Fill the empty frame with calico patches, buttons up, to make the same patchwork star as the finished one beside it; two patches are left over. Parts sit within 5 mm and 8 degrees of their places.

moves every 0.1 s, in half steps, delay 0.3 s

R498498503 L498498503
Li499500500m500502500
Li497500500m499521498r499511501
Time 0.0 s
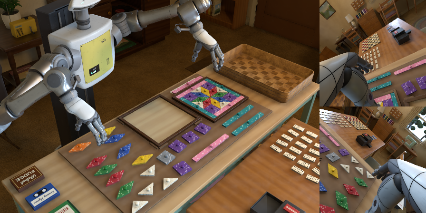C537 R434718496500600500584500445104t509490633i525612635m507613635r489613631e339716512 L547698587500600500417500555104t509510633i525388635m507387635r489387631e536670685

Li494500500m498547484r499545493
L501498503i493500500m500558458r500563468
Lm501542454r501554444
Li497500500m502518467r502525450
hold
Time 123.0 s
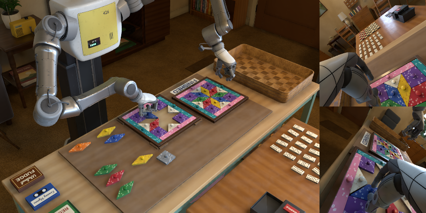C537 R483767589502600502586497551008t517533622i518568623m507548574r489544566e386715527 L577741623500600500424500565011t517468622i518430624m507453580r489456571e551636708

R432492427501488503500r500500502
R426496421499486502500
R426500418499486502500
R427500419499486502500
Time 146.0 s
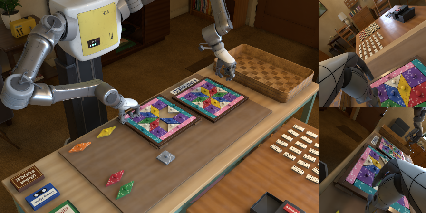C537 R458762568502600501574498568010t517532622i518569623m507547580r489543571e362679517 L577740623500600500424500565011t517468622i518430624m507453580r489456571e551636708

R435514477499480502500
R455526485499484502500
R476522493
hold
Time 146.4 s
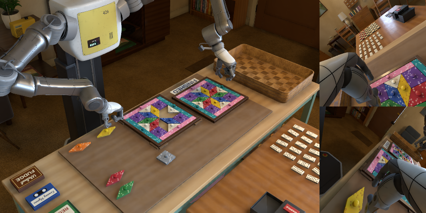C537 R440762562501600500563499578010t517532622i518569623m507547580r489543571e352669519 L577740623500600500424500565011t517468622i518430624m507453580r489456571e551635708

R499500502
hold
R499502502500498500500t500501500i500499500
R499516502t501505500i501495500
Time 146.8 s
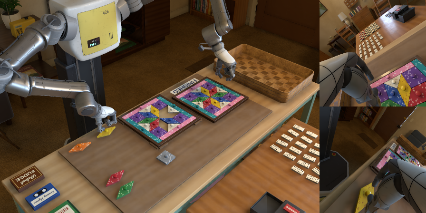C537 R436766560500600500559500581010t517532622i518569623m507547580r489543571e351670519 L577740623500600500424500565011t517468622i518430624m507453580r489456571e551636708

R499530502
R497528501t501505500i501495500
R497516501t501505500i500495500
hold
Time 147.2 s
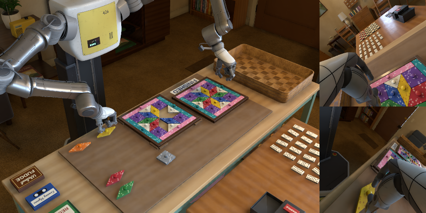C537 R436769560500600500558500582005t517535622i519566624m507547580r489543571e353672518 L577740623500600500424500565011t517468622i518430624m507453580r489456571e551636708

Rt500502499i500499499
Ri500499499m500500497r500500498
Rt500503499r500500497
R499490502m500500496r500500497
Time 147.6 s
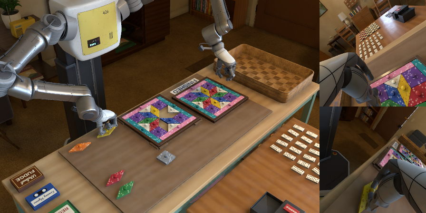C537 R436771560500600500558500582002t517537623i519563624m507547580r489543571e353673518 L577740623500600500424500565011t517468622i518430624m507453580r489456571e551635708

R499478502m500500497r500500497
R508464502500506500500
R516456505500514500500
R529454506500526500500i500497499m500500499r500501499
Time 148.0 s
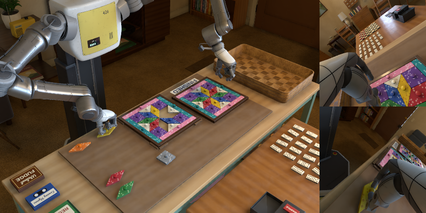C537 R436770560500600500558500582002t518537622i519564623m507547576r489543568e353673518 L577740623500600500424500565011t517468622i518430624m507453580r489456571e551636708

R539456509500534500500
R544470508500538500500
R545488511501540498500
R545498511501540498500
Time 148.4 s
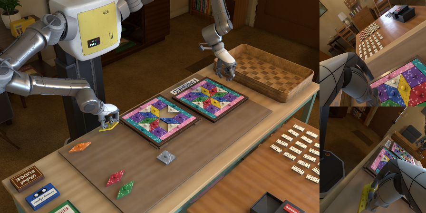C537 R441762561500600500568500573002t518538622i519564623m507547574r489544566e351670519 L577740623500600500424500565011t517468622i518430624m507453580r489456571e551635708

R543500510499540497500
R544500508499540497500
R546502509499540497500
R546500509499540497500
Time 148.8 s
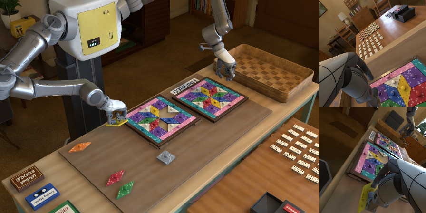C537 R450759562499600501585500552002t518537622i519564623m507547574r489544566e352677519 L577740623500600500424500565011t517468622i518430624m507453580r489456571e551636708

R543500510499540497500
R543500510500540500500
R543502510500540500500e547562512
R546500509498540499500
